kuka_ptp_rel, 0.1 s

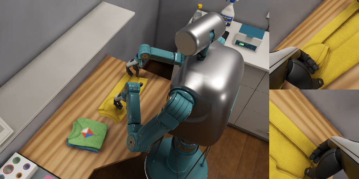R joints 29 20 -31 105 17 -92 31, 475 -166 29, -24 -1 -97, 97 4 -24, 24, tips 15 27 125, 21 66 126, 4 66 126. L joints 28 20 -47 117 11 -101 54, 398 100 34, -24 -1 -97, -97 -5 24, 24, tips 15 -27 124, 21 -66 125, 4 -66 125. Torso joints 303. Base. Camera -48 888 1272, 28 -58 -76, -88 -48 4

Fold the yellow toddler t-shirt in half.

R: PTP_REL {A1 -0.42, A2 0.18, A3 0.04, A4 0.79, A5 -0.06, A6 -0.31, A7 0.19}
R: GRIP(23.6)
L: PTP_REL {A1 -0.43, A2 0.06, A3 -0.25, A4 0.70, A5 -0.36, A6 -0.33, A7 0.30}
L: GRIP(24.2)
